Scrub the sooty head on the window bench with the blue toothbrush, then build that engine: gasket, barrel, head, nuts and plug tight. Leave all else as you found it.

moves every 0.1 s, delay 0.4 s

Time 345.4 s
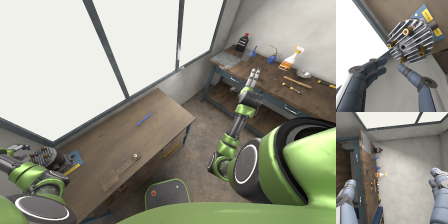C555 R622622392547500588500400500126t500413639i512586640m488585640e563653279 L292673304473582550498552414023t500521646i512481647m488481647e386633258

L502500504511463494500
L502500503511463494500
L502499503511463494500
L502499503511463494500
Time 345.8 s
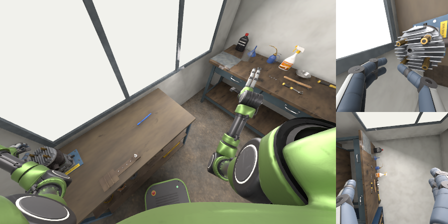C555 R622622392547500588500400500126t500413639i512586640m488585640e563653279 L292673305458578545538561430023t500521646i512481647m488481647e387634258

L502499504511463494500
L502500504511463494500
L502500504511464494500
L502499504511464493500
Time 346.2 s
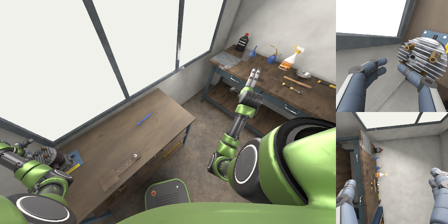C555 R622622392547500588500400500126t500413639i512586640m488585640e563653279 L292673307444577531570564468023t500521646i512481647m488481647e388634259

L503499503511463493500
L503500503511463493500
L504501503511463493500
L504501503511464493500
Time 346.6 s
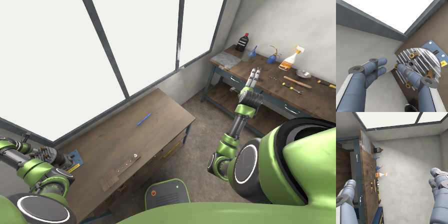C555 R622622392547500588500400500126t500413639i512586640m488585640e563653279 L292674308440578515580560510023t500521646i512481647m488481647e389634260

L504501503511464493500
L503501503511464493500
L503501504511463493500
L503501503511463493500
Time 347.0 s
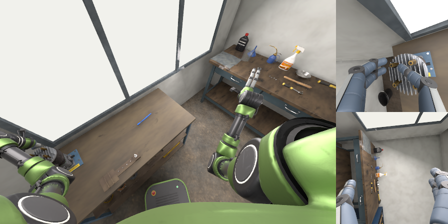C555 R622622392547500588500400500126t500413639i512586640m488585640e563653279 L293674309443582501572550547023t500521646i512481647m488481647e388633261

L503502503512464493500
L503502502512464493500
L503503502512464493500
L503503502512464492500
